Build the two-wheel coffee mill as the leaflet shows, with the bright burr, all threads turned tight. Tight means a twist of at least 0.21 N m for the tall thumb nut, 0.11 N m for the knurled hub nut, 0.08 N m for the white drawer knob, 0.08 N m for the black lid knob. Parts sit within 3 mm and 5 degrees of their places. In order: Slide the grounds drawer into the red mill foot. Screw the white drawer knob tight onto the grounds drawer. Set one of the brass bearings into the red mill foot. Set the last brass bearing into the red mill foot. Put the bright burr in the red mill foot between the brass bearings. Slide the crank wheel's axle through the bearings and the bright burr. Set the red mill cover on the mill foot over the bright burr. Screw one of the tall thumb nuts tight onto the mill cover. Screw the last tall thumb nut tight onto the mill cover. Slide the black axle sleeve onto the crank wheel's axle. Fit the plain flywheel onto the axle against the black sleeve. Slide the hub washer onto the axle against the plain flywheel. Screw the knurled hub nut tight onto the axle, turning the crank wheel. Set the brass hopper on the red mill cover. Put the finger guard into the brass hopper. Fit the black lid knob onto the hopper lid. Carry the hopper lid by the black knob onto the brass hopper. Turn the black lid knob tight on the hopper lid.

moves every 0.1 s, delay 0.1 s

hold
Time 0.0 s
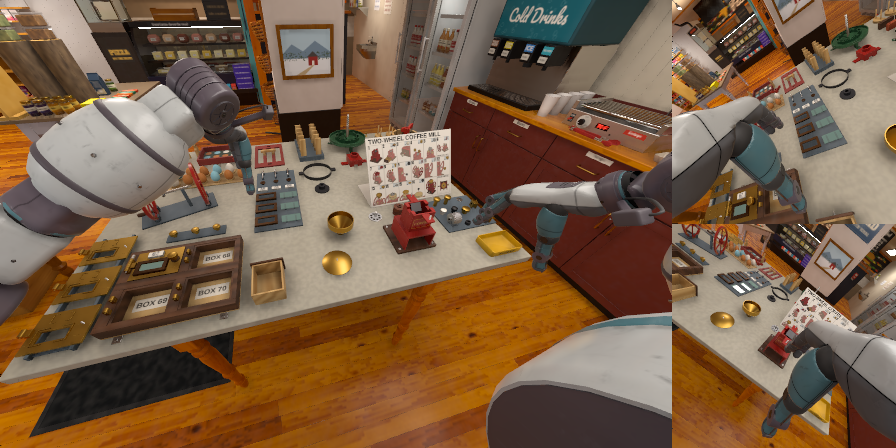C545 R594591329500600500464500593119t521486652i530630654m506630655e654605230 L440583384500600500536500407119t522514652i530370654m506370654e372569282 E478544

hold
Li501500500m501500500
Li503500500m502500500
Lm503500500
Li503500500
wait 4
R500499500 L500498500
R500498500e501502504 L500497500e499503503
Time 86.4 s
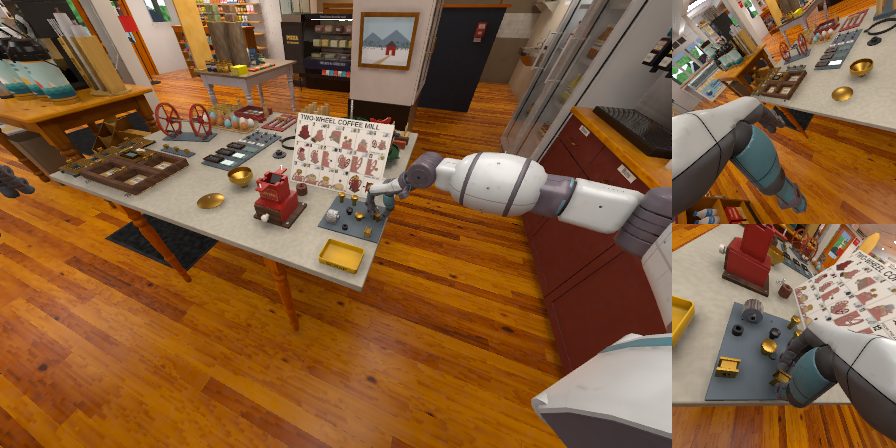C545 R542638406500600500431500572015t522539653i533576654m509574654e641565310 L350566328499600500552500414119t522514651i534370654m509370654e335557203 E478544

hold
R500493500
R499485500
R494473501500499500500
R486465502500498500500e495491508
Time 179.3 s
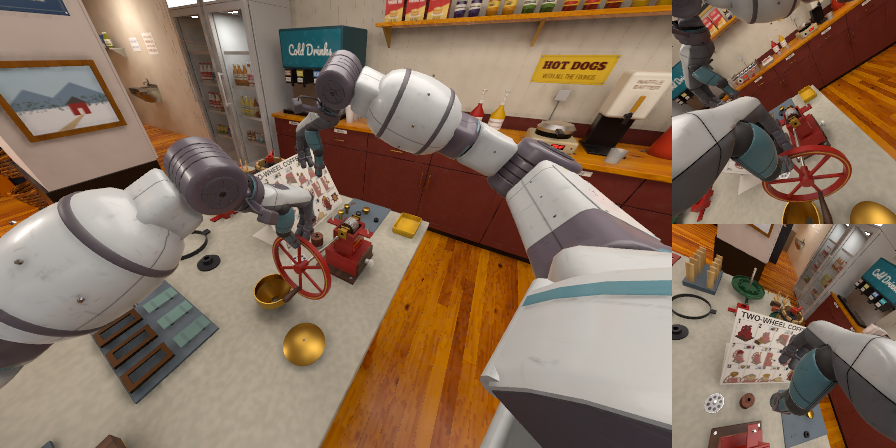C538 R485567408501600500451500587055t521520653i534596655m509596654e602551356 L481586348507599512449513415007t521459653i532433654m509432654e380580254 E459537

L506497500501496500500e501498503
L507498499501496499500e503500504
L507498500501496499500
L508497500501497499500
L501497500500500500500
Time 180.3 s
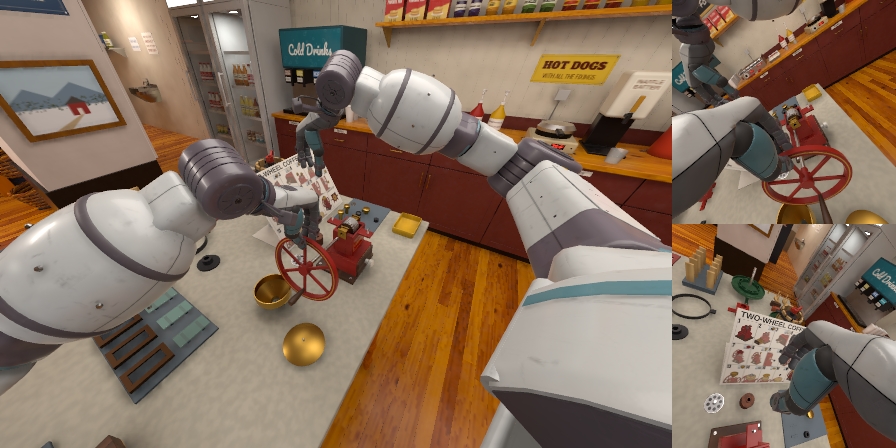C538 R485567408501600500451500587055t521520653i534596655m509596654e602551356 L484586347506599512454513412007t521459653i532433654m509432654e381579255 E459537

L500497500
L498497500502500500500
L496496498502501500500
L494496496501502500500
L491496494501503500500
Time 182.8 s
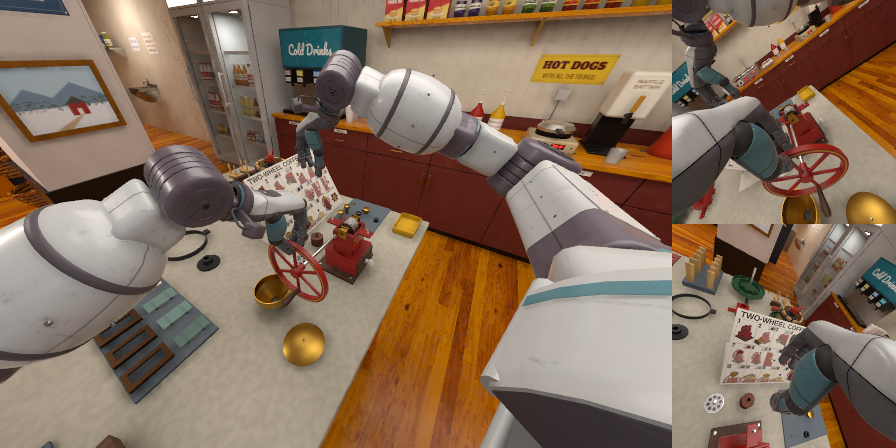C538 R485567408501600500451500587055t521520653i534596655m509596654e602551356 L477586343507599513447515417006t521459653i532433654m509432654e376580248 E459537

L504498498
L505498498
L505498498
L504497498
L503497498
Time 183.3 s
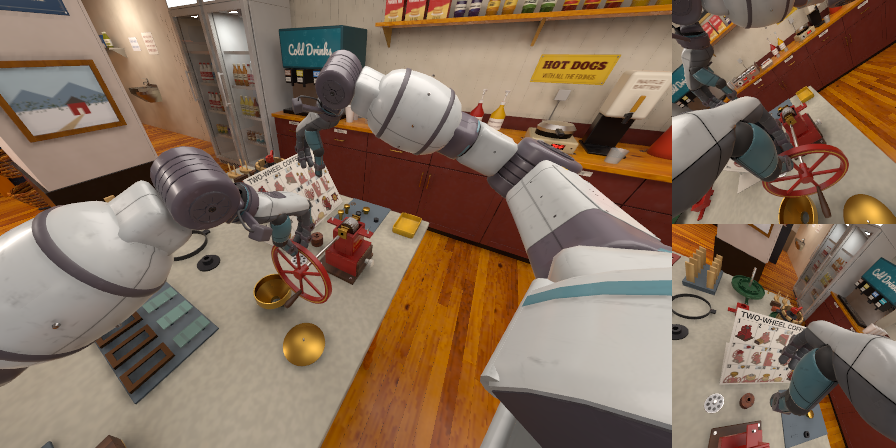C538 R485567408501600500451500587055t521520653i534596655m509596654e602551355 L480587342507599513446515417006t521459653i532433654m509432654e377581249 E459537

L503497498
L502498499
hold
hold
hold
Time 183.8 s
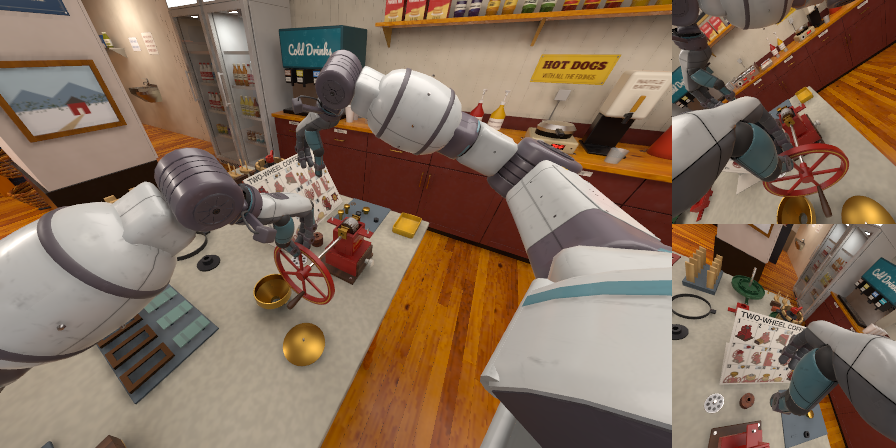C538 R485567408501600500451500587055t521520653i534596655m509596654e602551355 L481587341507599513446515417006t521459653i532433654m509432654e377581250 E459537

L500496499
L500495499
L501494499
L501494499
L501494498
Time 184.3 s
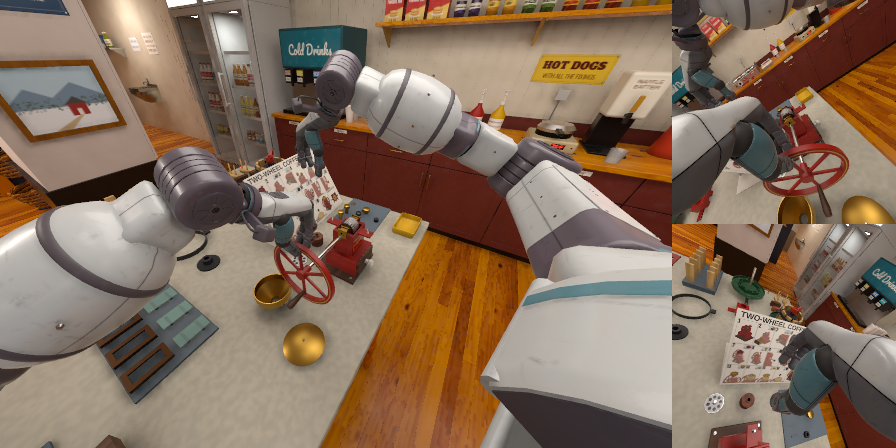C538 R485567408501600500451500587055t521520653i534596655m509596654e602551356 L481586341507599513446515417006t521459653i532433654m509432654e377581250 E459537

hold
L500496499
hold
hold
hold
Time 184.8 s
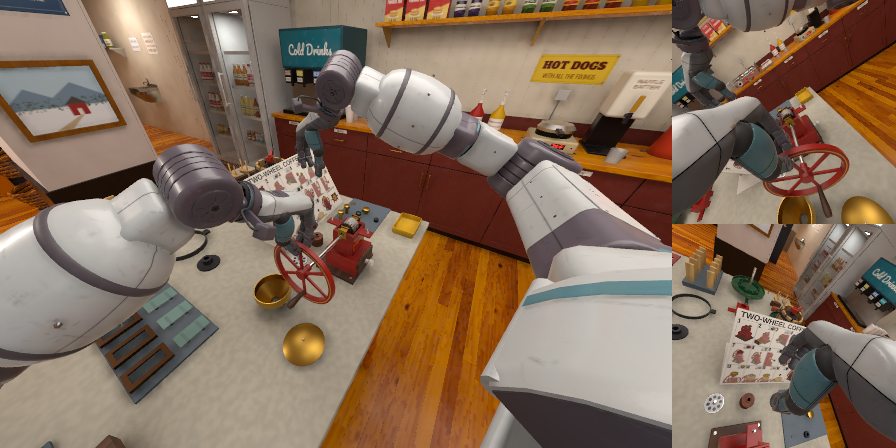C538 R485567408501600500451500587055t521520653i534596655m509596654e602551356 L481586341507599513446515417006t521459653i532433654m509432654e377580250 E459537

L501497500
L501498502
L502498504
L502497505
L503497504
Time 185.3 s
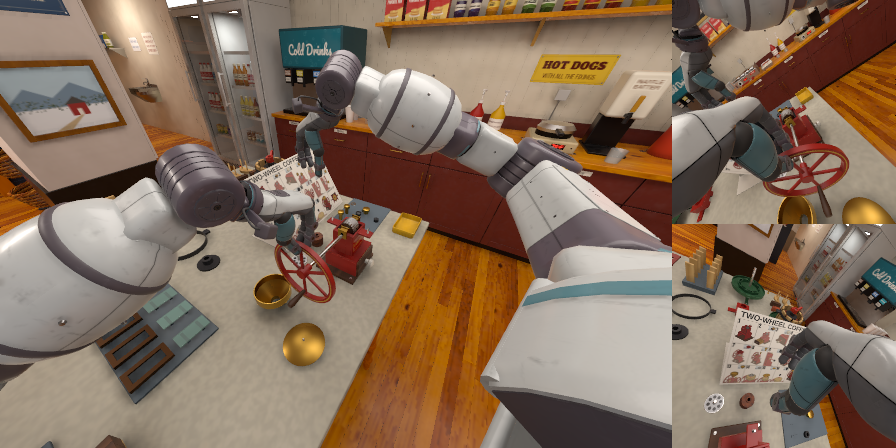C538 R485567408501600500451500587055t521520653i534596655m509596654e602551356 L482586342507599513447515417006t521459653i532433654m509432654e378580251 E459537

L504497504
L504497504
L504497504
L504497504500499500500
L505498503
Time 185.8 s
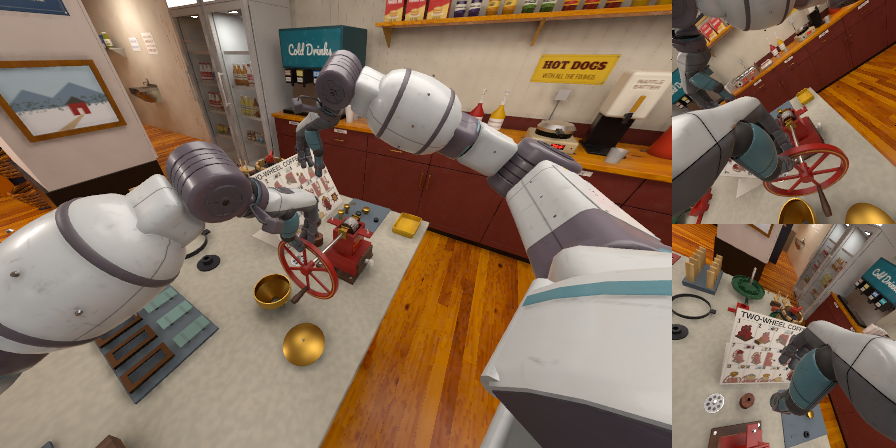C538 R485567408501600500451500587055t521520653i534596655m509596654e602551356 L483586345507599513446515417006t521459653i532433654m509432654e380580253 E459537

L505497503501498500500
L505498503
L505497503
L505498503500499500500
L505497503
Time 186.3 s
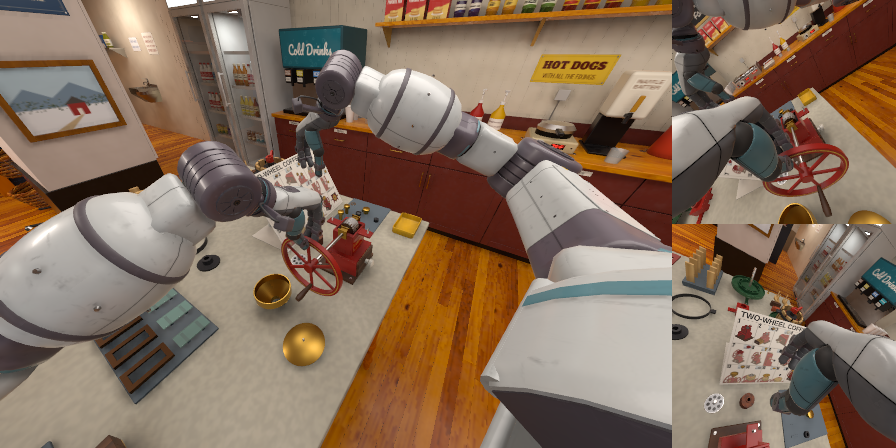C538 R485567408501600500451500587055t521520653i534596655m509596654e602551356 L485586347507599514448515416006t521459653i532433654m509432654e381580255 E459537

L504497504
L503497504
L503497505
L503497505
L504497505
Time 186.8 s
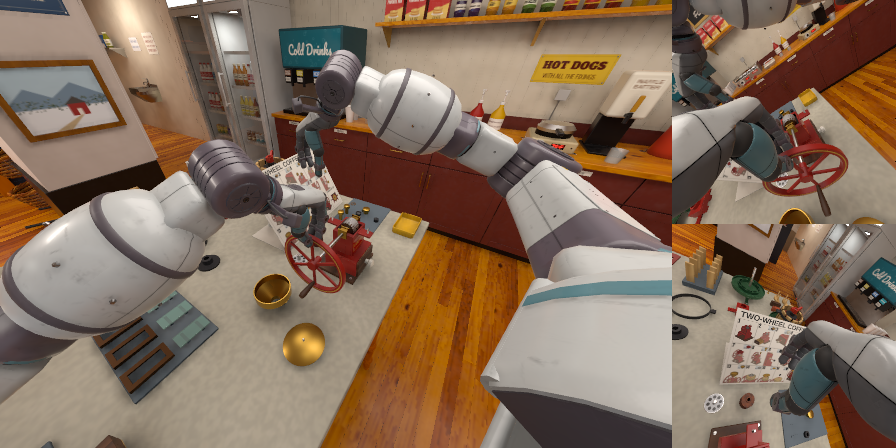C538 R485567408501600500451500587055t521520653i534596655m509596654e602551356 L487586349507599513449515415006t521459653i532433654m509432654e383580257 E459537

L504497504
L504497504e502496504
L503496504e502496504
L503497505e502497504
L503497505e503498504
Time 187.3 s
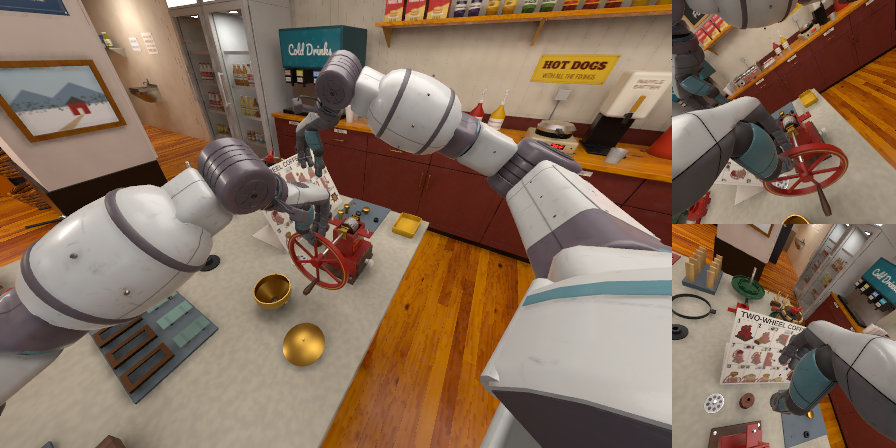C538 R485567408501600500451500587055t521520653i534596655m509596654e602551356 L489586352507599513449515415006t521459653i532433654m509432654e385579260 E459537

L503497505e503498504
L504496504e503498504
L504497504e502498504
L503497505e503498504
L503497505e503498504
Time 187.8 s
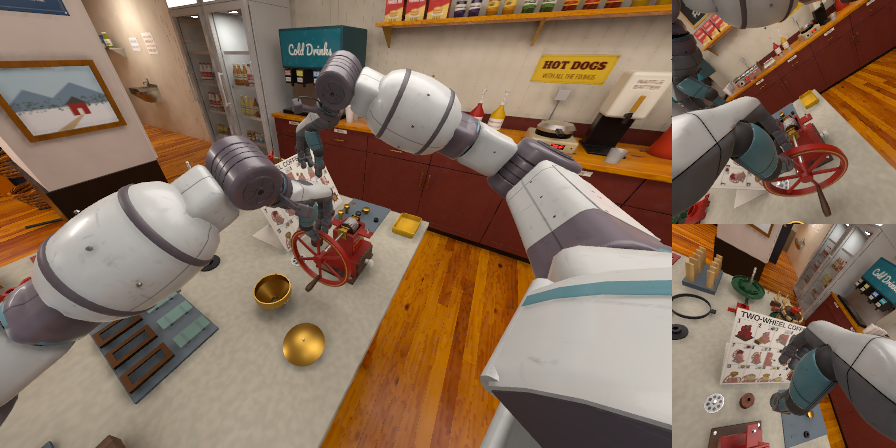C538 R485567408501600500451500587055t521520653i534596655m509596654e602551356 L491586354507599514449515415006t521459653i532433654m509432654e387579262 E459537

L503497505e503499504
L504497504e503498504
L504497504e503498504
L504496504e503498504
L503497505e503499504
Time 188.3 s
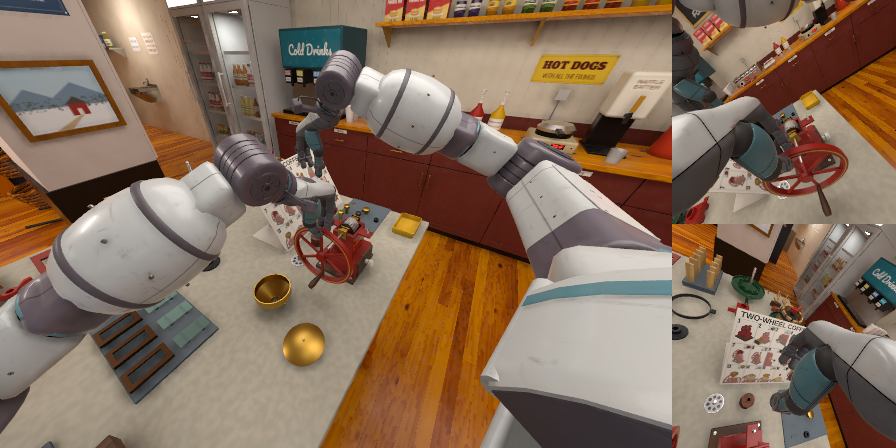C538 R484567408501600500451500587055t521520653i534596655m509596654e602552356 L493586357507599514449515415006t521459653i532433654m509432654e389579264 E459537

L503497505e503498504
L503497505e503498504
L503497504e503498504
L503497504e503498504
L504497504e503498504
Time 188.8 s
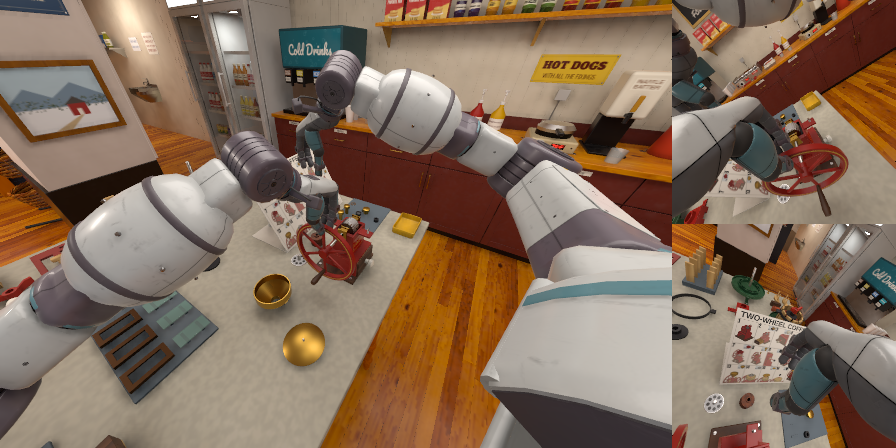C538 R485567408501600500451500587055t521520653i534596655m509596654e602551355 L494586359507599513449515415006t521459653i532433654m509432654e391578266 E459537

L504497504e503498504
L504497505e503498504
L503497505e503498503
L503497504e503498503
L503497504e503498503
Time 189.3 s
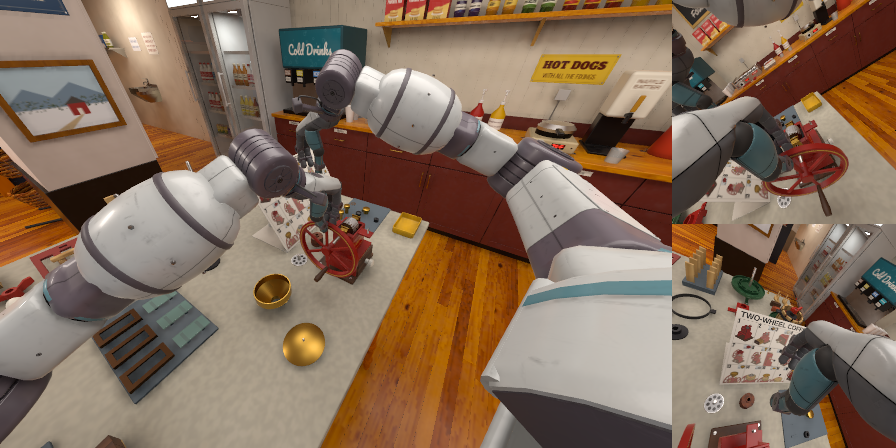C538 R485567408501600500451500587055t521520653i534596655m509596654e602551355 L496586362507599514449515415006t521459653i532433654m509432654e393577268 E459537

L503497504e503498504
L503497505e503498504
L504496505i498516493m498513494e503498504
L504496505e504498504
L504497504e504498504
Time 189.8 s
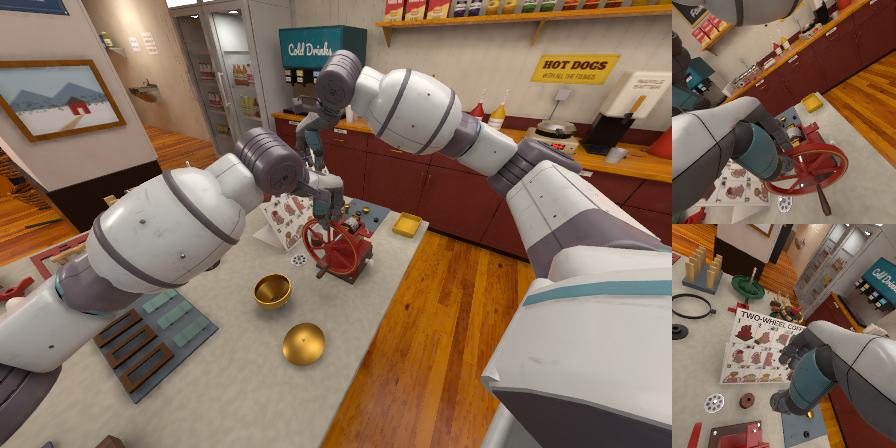C538 R485567408501600500451500587055t521520653i534596655m509596654e602551355 L498586365507599513449515415006t521459653i533433654m508432654e395577270 E459537

L503497504i497515493m499512494e503498503
L503497504e503498503
L503497505e503498504
L504497505e503498504
L504497505e504498504
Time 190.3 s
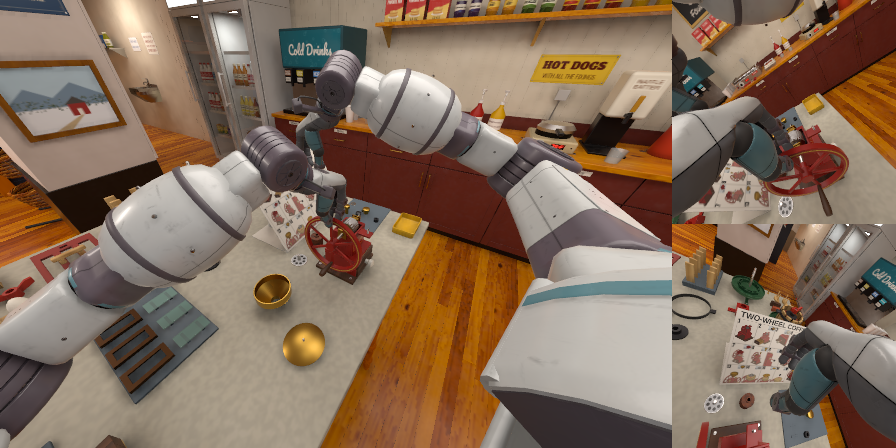C538 R485567408501600500451500587055t521520653i534596655m509596654e602552356 L500586367507599513449515415006t521459653i533433654m507432654e397577272 E459537

L503496505e504497503
L503497504e503498503
L503497504e503498503
L503497504e503498504
L503497505e504498503
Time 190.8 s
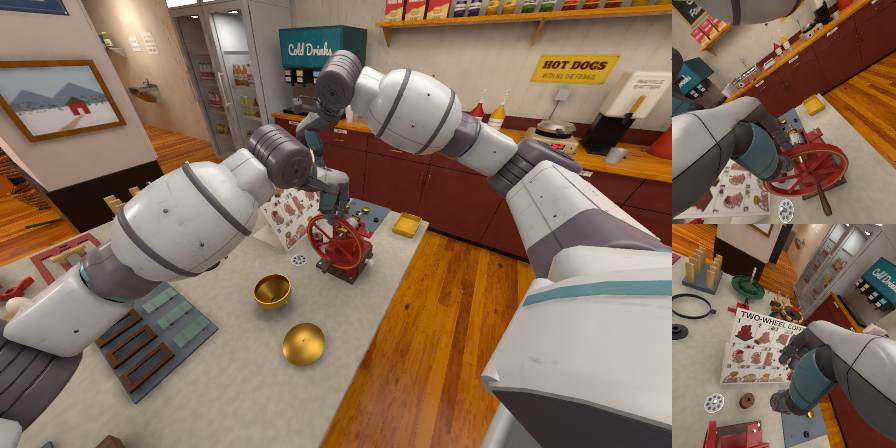C538 R485567408501600500451500587055t521520653i534596655m509596654e602551356 L501586370507599513449515415006t521459653i533433654m507432654e399576273 E459537

L504498505e503498503
L504496505
L504497504
L503497504
L503497504
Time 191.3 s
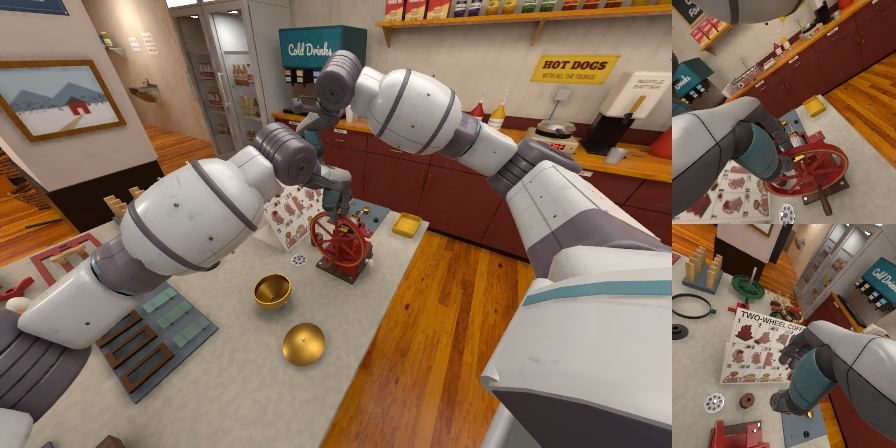C538 R485567408501600500451500587055t521520653i534596655m509596654e602551355 L503586372507599513449515415006t521459653i533433654m507432654e401575275 E459537

L502497503
L500498499m500511495
L499499498
hold
hold
